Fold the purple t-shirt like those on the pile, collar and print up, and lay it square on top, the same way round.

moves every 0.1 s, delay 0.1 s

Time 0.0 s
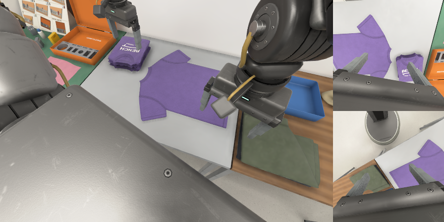C559 R536579291500600500419500559110e593496268 L464588379500600500419500559110e416494344

hold
B500500503
B500500509
B500500519
B500500528
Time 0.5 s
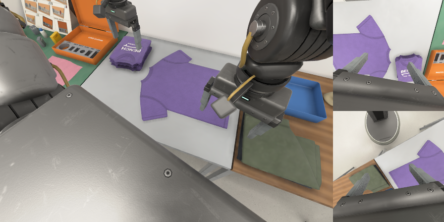C559 R536579291500600500419500559110e593496269 L464588379500600500419500559110e416494344

L498500500 B500500538
B500500546
R499500500 L498500499 B500500554
B500500560
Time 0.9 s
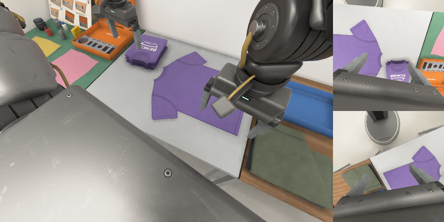C559 R536579291500600500419500559110e593496268 L463588379500600500419500559110e416494344

B500500567
B500500571
L499500500 B500500575
B500500580
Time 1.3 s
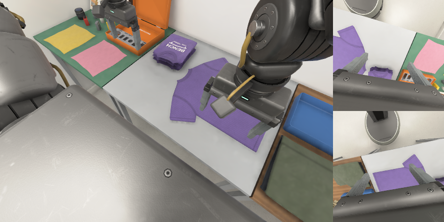C559 R536579291500600500419500559110e593496268 L463588379500600500419500559110e416495344

R499499500 B500500582
B500500583
B500500584
B500500581
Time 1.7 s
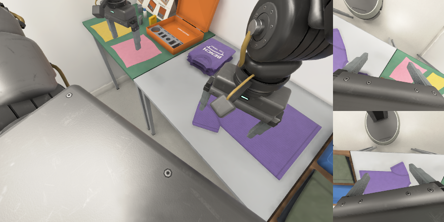C559 R536579291500600500419500559110e593496268 L463588379500600500419500559110e416495344

L500499499 B500500580
B500500578
R500500499 B500500573
B500500568
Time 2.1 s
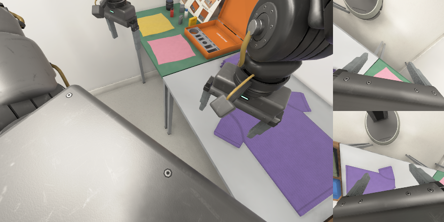C559 R536579291500600500419500559110e593496268 L463588379500600500419500559110e416495344

B500500561
B500500553
L502499500 B500500546
B500500538
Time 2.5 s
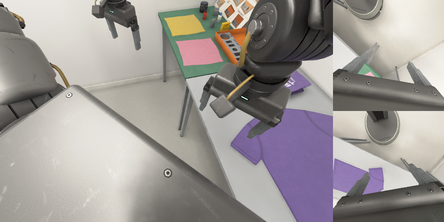C559 R536579291500600500419500559110e593496269 L463588379500600500419500559110e416495344

L502500500 B500500530
R501500499 B500500520
L502500499 B500500511
R502500499 B503500503
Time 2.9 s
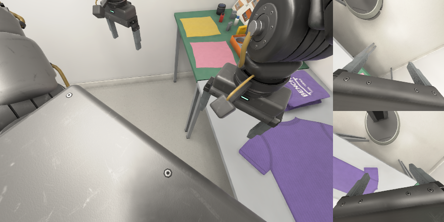C559 R536579291500600500419500559110e593496268 L463588379500600500419500559110e417495344

L502499500 B513500499
B527500499
B541500499
B552500500
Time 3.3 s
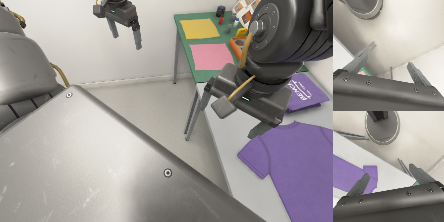C559 R537578291500600500419500559110e594496270 L464587380500600501419500559110e417494346

B559500500
B562500500
B560500500
B554500500
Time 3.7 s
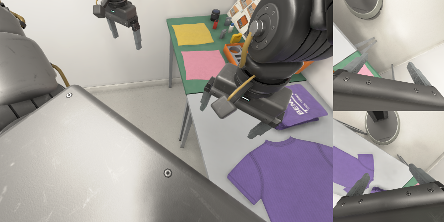C559 R536579290500600500419500559110e593496268 L463588379500600500419500559110e416494344

B547500500
B535500500
B521500500
B508500498
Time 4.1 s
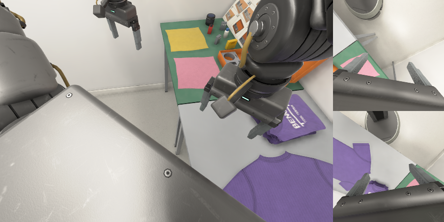C559 R536579290500600499419500559110e592496267 L463588379500600500419500559110e416494343

B500500493
B499500483
B500500472
L504501502 B500500462
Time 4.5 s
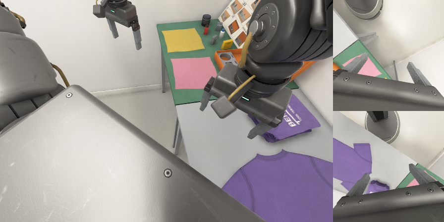C559 R537578291500600500419500559110e594496269 L464587379500600500419500559110e417494345

B500500453
B500500445
R500499497 B500500437
L501499498 B500500431
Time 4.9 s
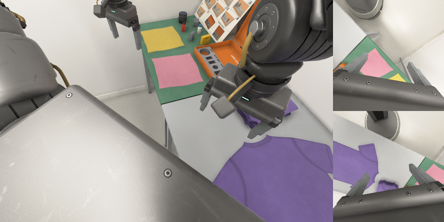C559 R536579291500600500419500559110e593496268 L464588379500600500419500559110e417494344

B500500425
B500500422
B500500420
R500500499 L500499499 B500500418
